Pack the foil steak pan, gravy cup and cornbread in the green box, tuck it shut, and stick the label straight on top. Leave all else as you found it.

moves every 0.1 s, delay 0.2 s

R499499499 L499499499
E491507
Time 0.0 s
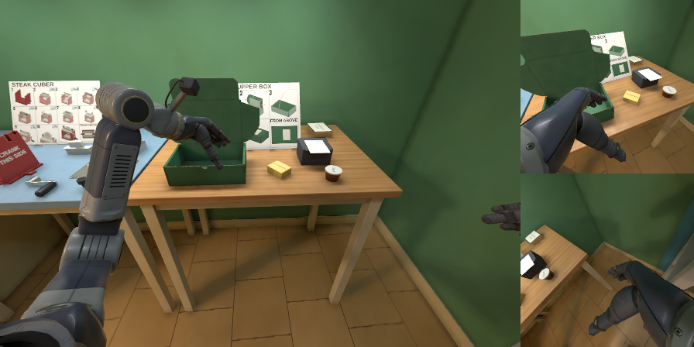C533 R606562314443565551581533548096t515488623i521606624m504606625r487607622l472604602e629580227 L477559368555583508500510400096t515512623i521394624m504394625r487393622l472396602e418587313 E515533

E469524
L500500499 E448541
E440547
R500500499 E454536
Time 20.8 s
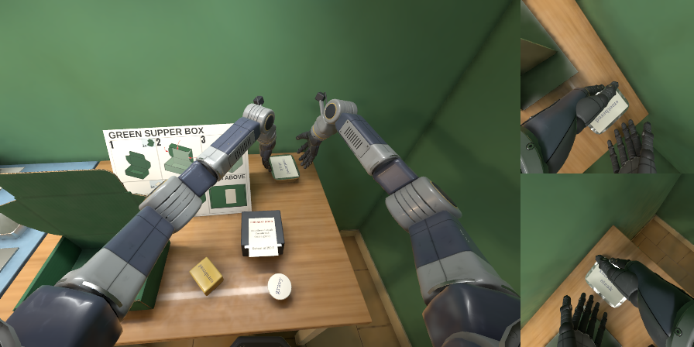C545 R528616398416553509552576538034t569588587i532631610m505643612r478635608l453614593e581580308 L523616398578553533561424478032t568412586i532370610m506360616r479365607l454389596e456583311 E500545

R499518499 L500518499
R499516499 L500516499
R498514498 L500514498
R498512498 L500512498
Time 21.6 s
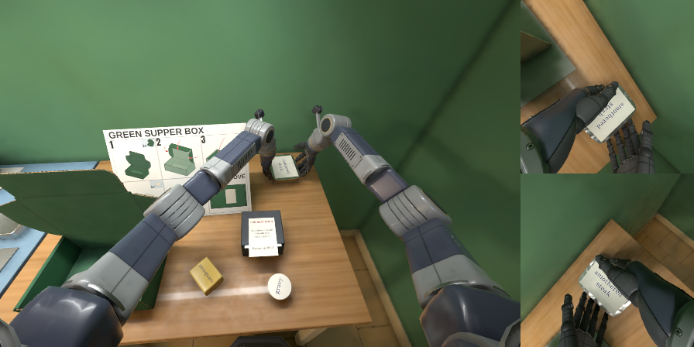C545 R527627398416553509552576539034t569588587i532631610m505643612r478635608l453614593e579585306 L524627398578553533561424478032t568412586i532370610m506360616r479365607l454389596e458587309 E500545

hold
Ri501507493m500497503r501498501l500499501 L499499499i501493493m500492492r500502502l499495495
Ri500498500m500491507r501494505l503488508 Li500502500m500502500r501507505l501502501
Ri499495503r501493505l503487508 Li499505503m500506503r501507505l501505503
Ri499495503m500491506r501490506l502495503 Li499505503m500505503r501508505l501505503
Ri501510490m500491505r501490506l500501499 Li501490491m500507503r501510506l501507502
Rt499500500i501510491m500500499r500501499l501499501 Li501490491m500488490r500501501l498491492
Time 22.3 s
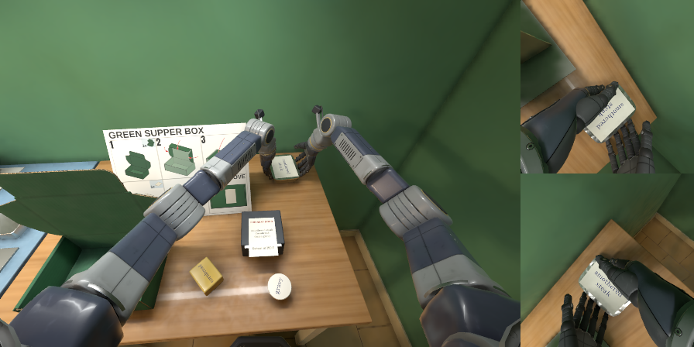C545 R527627398416553509552576538029t569588587i532628612m505636618r479629612l455604600e579585306 L523627398578553533561424478029t568412586i532372612m506364619r479371612l455392599e458587309 E500545

Rt498501500i501505495m500499500r500502499l501496502 Lt499499500i501494494m500491492r500501501l498492493
Rt497502499i500498500m500496502r500499501l502494504 Lt497497499i500502500m500495496r500503502l499495497
Rt496503499i500497502m500493504r501494504l502494503 Lt496497499i500504502m500514509r501512506l503511507
Rt496503499i500499500l502494503 Li500502500
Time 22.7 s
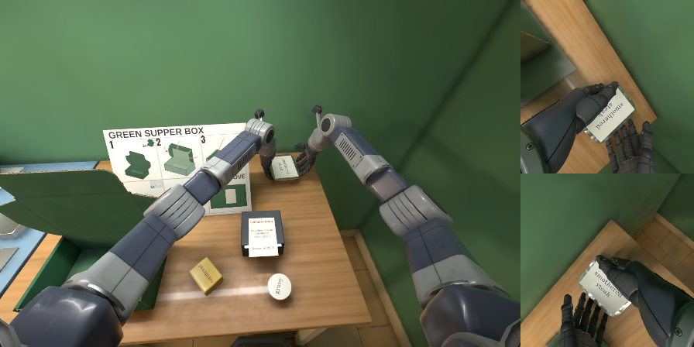C545 R527627398416553509552576538029t568588587i532633608m505631620r480625614l456604600e579585306 L524627398578553533561424478034t568412586i532367608m506359615r480376615l454389595e458587309 E500545

Rt496503499m500488506r501490504l502494503 Lt498499499i500500499m500511506r501511505
Rt497502499r501491503l502494503 Lt497498499i500499498m500509504r501510504l502505502
Rm500490504r501492503l502494502 Lt497498499i500498497m500509504r501510504l502505502
Rt498501499i500504496r501491503l502495502 Lt497498499i500497497m500510504r501510504l502505502
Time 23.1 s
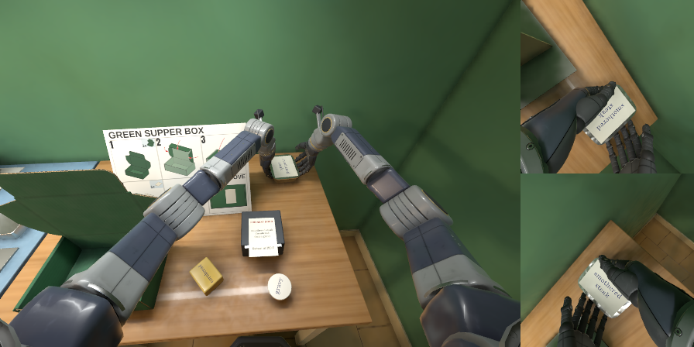C545 R528627398416554509553576539020t564591585i532627613m506626623r481618618l457600602e579585306 L523627398577554533562424478021t564409585i532374613m506372623r481381618l456398601e457587309 E500545

R495498498500500501500t498501499i501504496r501492503l501496501 Li500496496r501510504l501505502
Ri501505495m499493503l501496501 Lt498499499i501496496l501505502
R494498497i501505495 Li501495495
R494492497i501506495m499495502r501495502l501497501 L504491498501501498500i501495495r501507502e500494503
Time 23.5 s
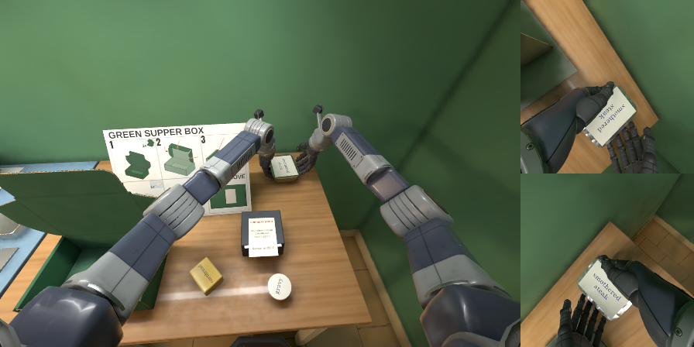C545 R529627398417554510554575538016t561593584i532627612m506622625r481613620l459594604e579585306 L522627398577554533562425478016t561407584i531374614m506377625r481385619l458403603e457587309 E500545

R494484497i501505495r500496502l500498501 L504482498i501494495r501506502
R494474497i500505495 L504472498i501495495m500505502
R494468497l500499500e500485505 L504466498i500495495
R494464498r501496501e499482506 L504463498i500496496m501504502
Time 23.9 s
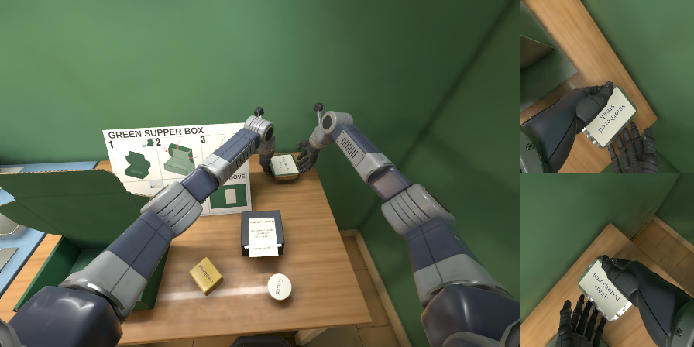C545 R529624398417555510554575538018t560594584i532631610m505622625r481613620l459592605e580584306 L522624398577555533563425478016t560406583i532372612m505378625r481387620l459406604e456585309 E500545

R494462497i501503497r501495501e498482506 L504461498l500501500
R493462495500500502500e500483504 L504461496
R493462491r501496502 L504461492
R493470480500501502500i500503496m500494502 L503469481500502498500
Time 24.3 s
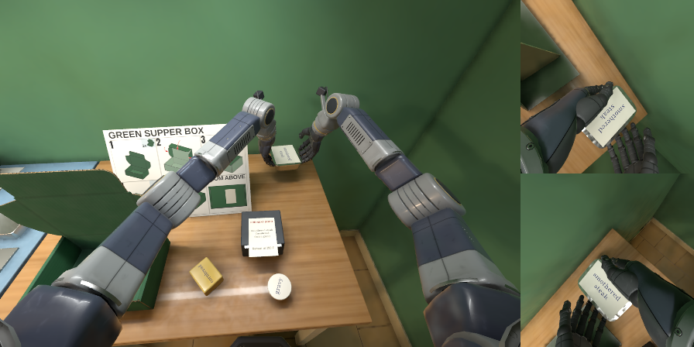C545 R529610398417555510554575538018t560594584i532631609m505622625r481613620l459592604e581577308 L522610398577555533563425478017t560406583i532370611m505377625r481387620l459406604e456580312 E500545

R493481467500502502500r501496502 L502481468501504498500
R492492459500503502500 L502491461501504498500m500505502r501506502
R492497457500503502500e522517483 L501496459500504497500e481519494
R492499456500503502500m500495502e520516483 L501498458500505497500l500502501e482518493
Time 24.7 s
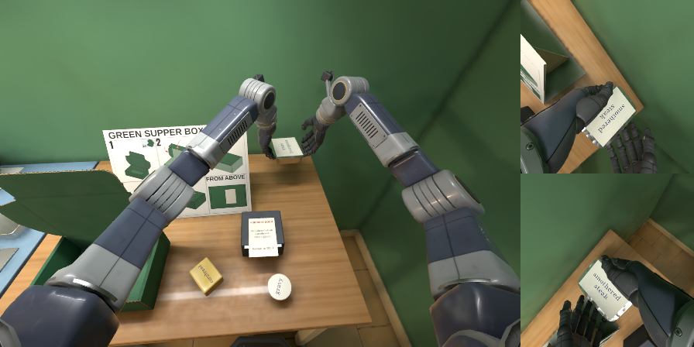C545 R528598391417555512555575537018t560594584i532631609m505622625r481613620l459593604e587575306 L522599390578555531562425477017t560406583i532370611m506377625r481386620l459406604e452579312 E500545

R492499456500503502500e516516483 L501499458500505498500e485518492
R492499458499503502500e513515484 L502499459500505498500e488517492
R492499459499503503500e511514485 L502499460500505498500m501505502
R493500465500502502500m501494502e508512488 L502499467500504498500
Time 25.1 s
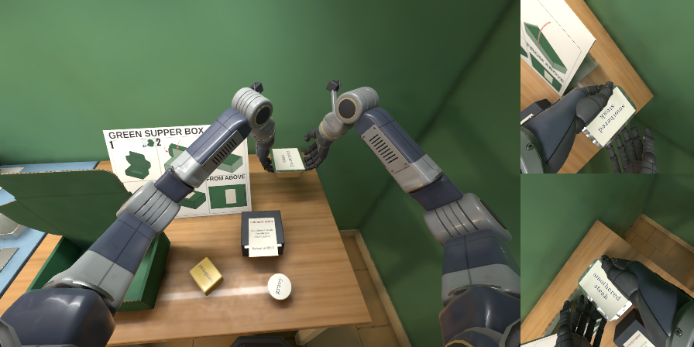C545 R527598373418555518558574534018t560594584i532631609m505622625r481613620l459593604e597582298 L521598373579555527560425473017t560406583i532370611m506377625r481386619l458406604e444587309 E500545

R493500474500501502500r501495502e504509492 L502499476m501506502
R494499485500501502500e502505496 L503499485500502498500
Lm500505502
Rl500499501 Ll501501500
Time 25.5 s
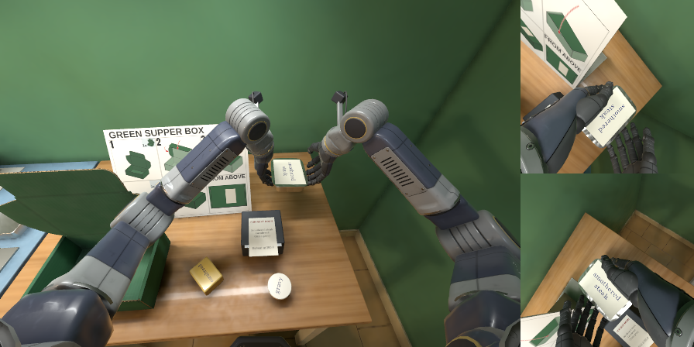C545 R526598359419555521559575531018t560594584i532631609m506623624r482614620l459593604e602586293 L520598359581555523559425470017t560406583i532370611m506377625r482386619l458406604e440592307 E500545

Lm500505502
R494499498
Ri501503497m500494503
Rl501498500 Li501497496
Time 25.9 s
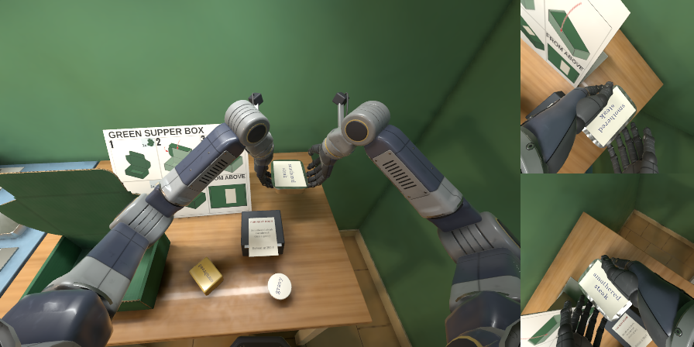C545 R526598358419555522559575531018t560594584i532631609m506623624r482614620l459593605e602586292 L521598358581555522559425470018t560406583i532370611m506377625r482386619l459406604e440592306 E500545

Rm500493503 B499501500
Rr501494502 B497502500
B496503501
B496504501
Rr500495502l500499501 B495504501
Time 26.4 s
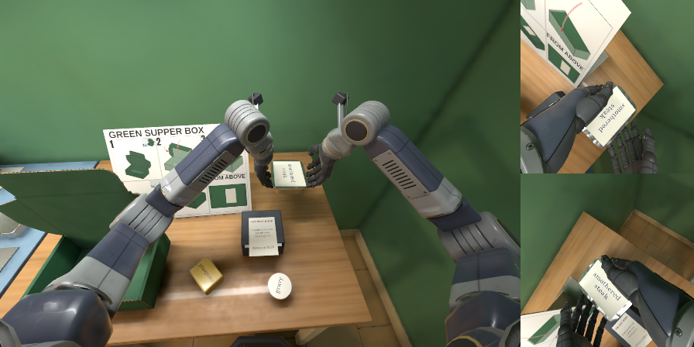C545 R526598358419555521559575531018t560594584i532631609m506623625r482613620l459593604e602586292 L520598358581555522559425470018t560406583i532370610m506377624r482386619l459406604e440592306 E500545

Rm500494502 B494505501
Lm501505502 B493505502
B492506502
Ri500503497l501499500 B492506501
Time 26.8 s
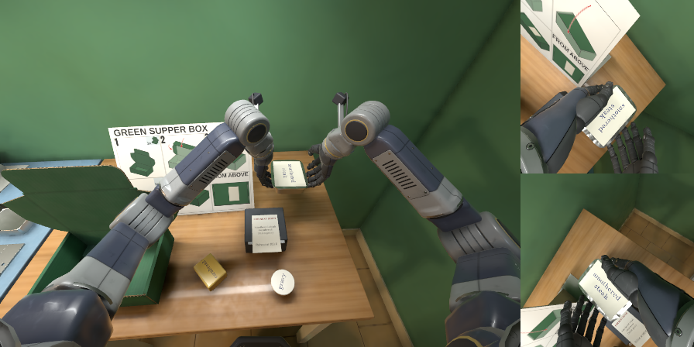C545 R526598358419555522559575531018t560594584i532631609m506622625r482613620l459593605e602586292 L520598358581555522559425470018t560406583i532370610m506377624r482386619l459406604e440592306 E500545

L503498497 B492506501
B492506502
B492506502
B493506501
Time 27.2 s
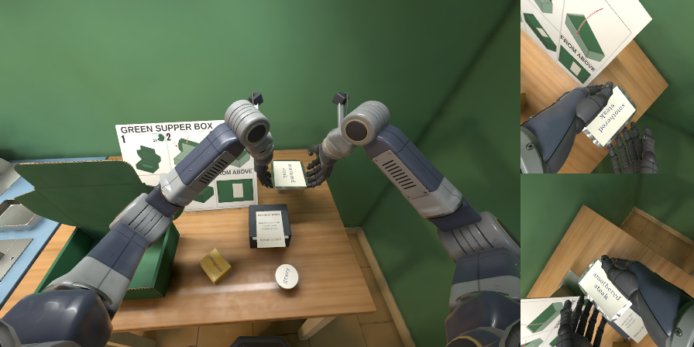C545 R526598358419555522559575531018t560594584i532631609m506623624r482613620l459593604e602586292 L521598358581555522559425470018t560406583i532370610m506377624r482386619l459406604e440592307 E500545

R495499498 B493506501
Rr501495502 Lm501506502 B493506501
B494505501
B496504501
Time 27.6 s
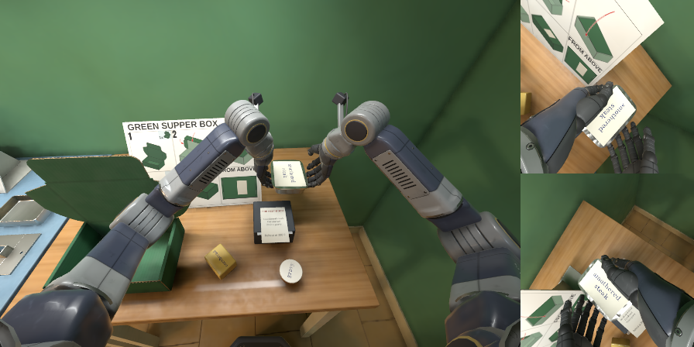C545 R526598358419555522559575531018t560594584i532631609m506623624r482613620l459593604e602586292 L520598358581555522559425470018t560406583i532370610m506376624r482386619l459406604e440592307 E500545

B496503501
Lm500505502r501506502
B498501501
hold
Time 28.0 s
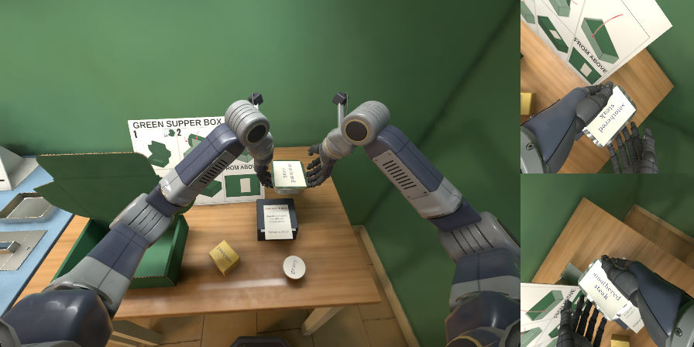C545 R526598358419555522559575531018t560594584i532631609m506622624r482614620l459593604e602586292 L521598358581555522559425470018t560406583i532370610m506377624r482386619l459406604e440592307 E500545

hold
B499501500
B497502500
Li500497496m501505502 B496503500
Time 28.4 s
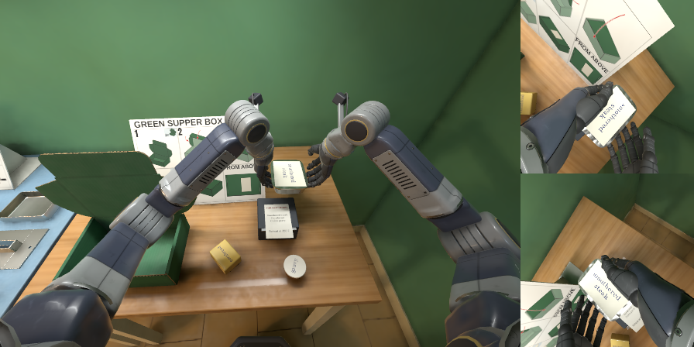C545 R526598358419555522559575531018t560594584i532631609m506622624r482614620l459593604e602586292 L521598358581555522559425470018t560406583i532370610m506377624r482386619l459406604e440592307 E500545

B495504501
B494505502
B493505502
B493506501
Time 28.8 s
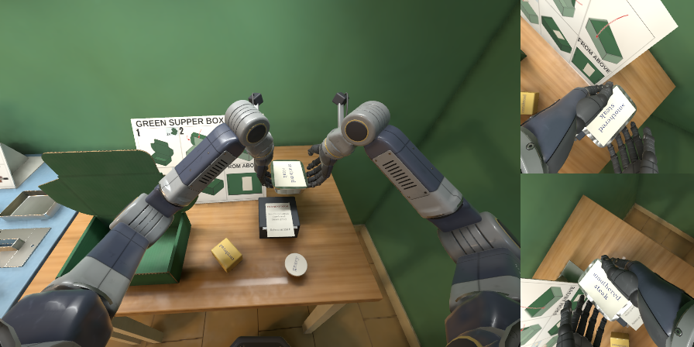C545 R526598358419555522559575531018t560594584i532631609m506622624r482614620l459593604e602586292 L520598358581555522559425470018t560406583i532370610m507377624r482386619l459406604e440592306 E500545

B493506501
B492506501
B492506502
Lm500505502 B492507502
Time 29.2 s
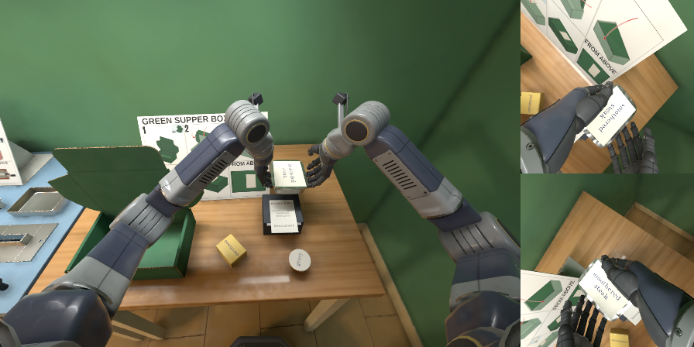C545 R526598358419555522559575531018t560594584i532631609m506622624r482614620l459593604e602586292 L521598358581555522559425470018t560406583i532370610m507377624r482386619l459406604e440592307 E500545

B492506501
B493506501
B494505502
B494505501
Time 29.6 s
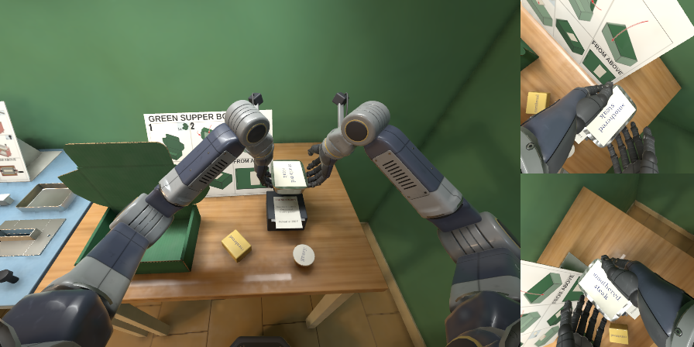C545 R526598358419555522559575531018t560594584i532631609m506622624r482614620l459593604e602586292 L521598358581555522559425470018t560406583i532370610m506377624r482386619l459406604e440592307 E500545

Rm501494502 B494504501
Ll501501501 B496503501
B497502501
B498502500
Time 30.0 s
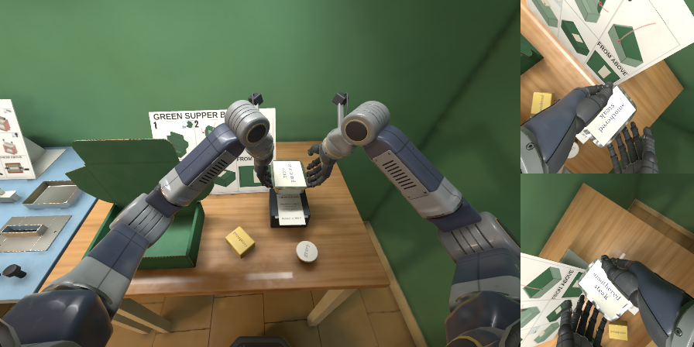C545 R526598358419555522559575531018t560594584i532631609m506622624r482614620l459593604e602586292 L521598358581555522559425470018t560406583i532370610m506377624r482386619l459406604e440592306 E500545

Ri501503496m500494502 Lr501506503
Li500497497m501506503
Lr501507503 B499501501
Li501498497 B497502501
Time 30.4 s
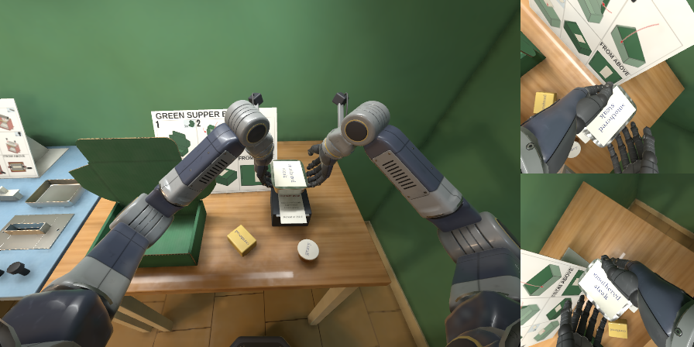C545 R526598358419555522559575531018t560594584i532631609m507622624r482614620l459593604e602586292 L521598358581555522559425470018t560406583i532370610m507377624r482386619l459406604e440592307 E500545

Li501498497 B496503501
B495504501
Li500497497 B494504501
B494505501
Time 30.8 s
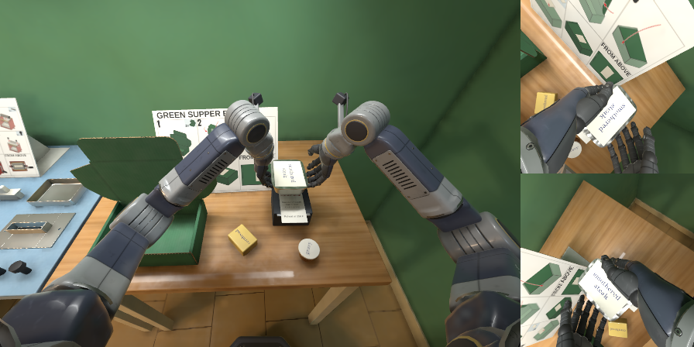C545 R526598358419555521559575531018t560594584i533631609m506622624r482614620l459593604e602586292 L520598358581555522559425470018t560406583i532370611m507377625r483386619l460406604e440592306 E500545

Lm500506502 B493505501
B493506501
B492506502
B492506502
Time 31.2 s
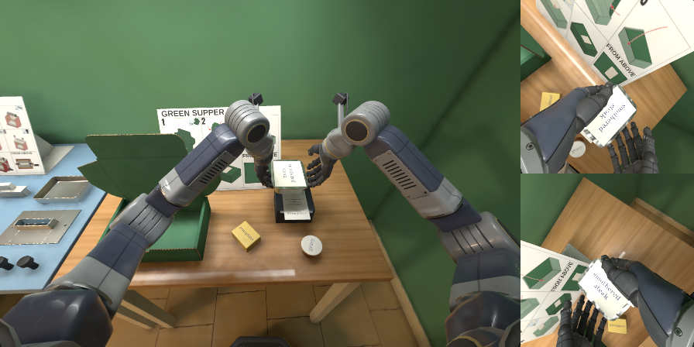C545 R526598358419555522559575531018t560594584i533631609m506622624r482614620l459593604e602586292 L520598358581555522559425470017t560406583i532371611m507377625r483386620l460406605e440592306 E500545

B492506501
Li501497496 B492507501
B493506502
Lm500505502 B493505502
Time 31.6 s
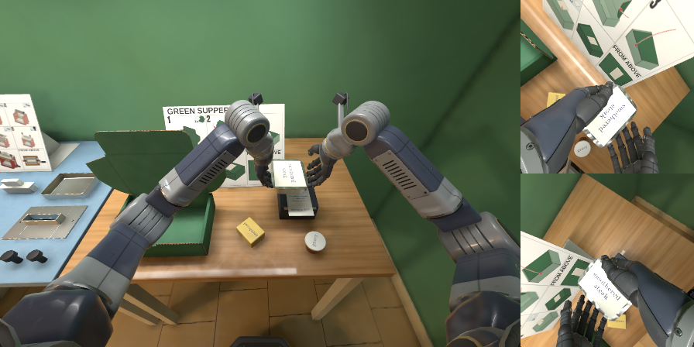C545 R526598358419555522559575531018t560594584i533631609m506622624r482614620l459593604e602586292 L521598358581555522559425470017t560406583i532371611m507377624r483386620l460406605e440592307 E500545

Rm499495503 B494505501
Rl501499501 B494505501
Rm500494503 B495504501
Ri500503497 B496503501
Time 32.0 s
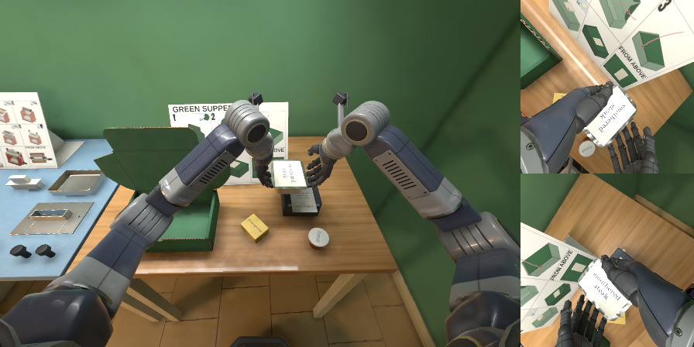C545 R526598358419555522559575531018t560594584i533631609m506623624r482614620l459593604e602586292 L521598358581555522559425470017t560406583i532370611m507377624r483386620l460406605e440592307 E500545

Ri500502497m500493503r500494502l501498501
Rm500492503 B499501500
hold
Rm500493502l501498500 B499501500
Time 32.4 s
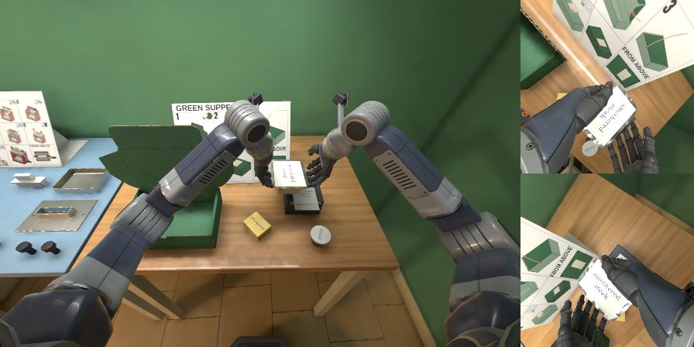C545 R526598358419555522559575531018t560594584i532631609m506623625r482614620l460594605e602586292 L521598358581555522559425470017t560406583i532370611m507377624r483386619l460406605e440592307 E500545

B498501500
B497502501
Ri500504496m500494502r500496502 B496503501
Rl500499500 B495504501
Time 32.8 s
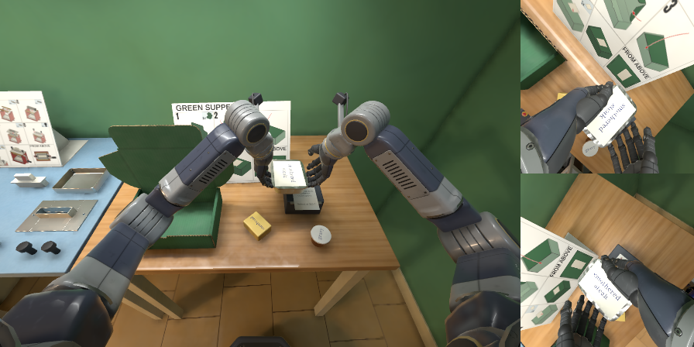C545 R526598358419555522559575531018t560594584i532631610m506622625r482613620l460593605e602586292 L520598358581555522559425470018t560406583i532370611m507377624r483386619l460406605e440592306 E500545

Rm500495502 B494505501
B493505501
B493505501
Rr501495502 B493506502
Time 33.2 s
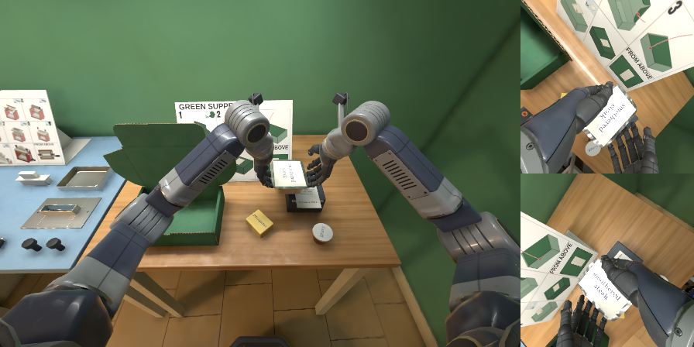C545 R526598358419555522559575531018t560594584i532631609m506622624r482614620l460593604e602586292 L520598358581555522559425470018t560406583i532370611m507377624r483386620l460406605e440592306 E500545

B492507502
B492506501
B492506501
B492506502
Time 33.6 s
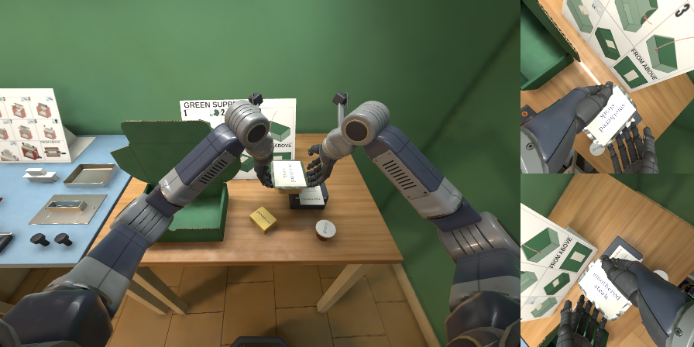C545 R526598358419555522559575531018t560594584i532631609m506623624r482614620l460593604e602586292 L520598358581555522559425470018t560406583i532370610m507377624r483386620l460406605e439592306 E500545

Rl501499501 B492506502
B493506501
Lm500506503 B494505501
Ri501503497m500494503r500494502 B495504501
